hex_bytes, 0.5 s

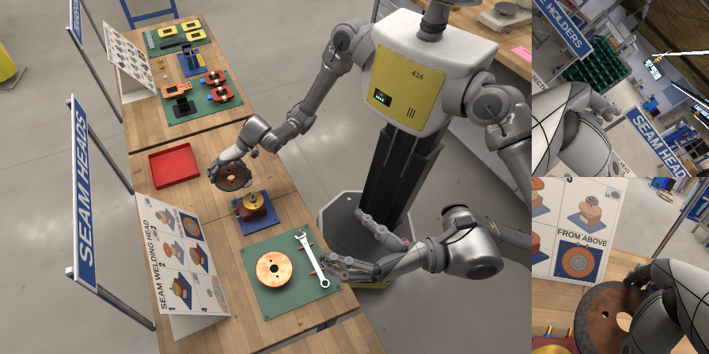R -190 967 726, 1 98 -21, -100 1 -1, 104, tips 8 -14 130, 26 123 128, 7 125 127, -11 122 126. L 115 587 294, -77 4 64, 63 -6 77, 104, tips 9 10 133, 25 -112 135, 7 -113 135, -11 -113 131. Base. Camera 1121, -5 80 60, 100 7 0

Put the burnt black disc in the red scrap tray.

4C5C567E179E7FD973000800800800800800800800800800800800800800800800800800800000800800800800800800800800800800800800800800800
